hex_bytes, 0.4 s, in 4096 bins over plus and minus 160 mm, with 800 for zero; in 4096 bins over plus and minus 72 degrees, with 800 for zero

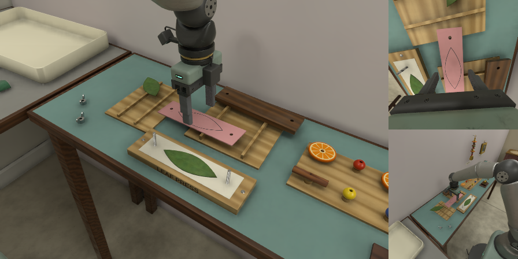R 24 404 523, 8 100 -5, 61 -1 79, 72. Camera 455, 2 66 75, 100 -3 0

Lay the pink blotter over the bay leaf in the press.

8027FE902800800800580
